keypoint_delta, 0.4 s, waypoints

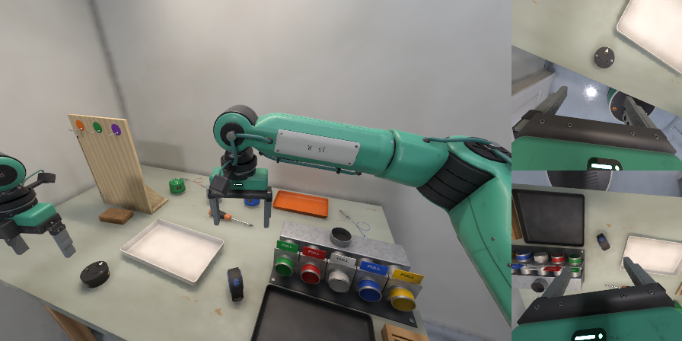R -31 307 355, 0 100 0, -100 0 7, 100. L -495 386 341, 0 100 0, 100 0 -7, 110. Base. Head 4 27. Camera 577, 0 46 89, 100 0 0

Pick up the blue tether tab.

R547511524430500506570499495 L500500500 B500500500
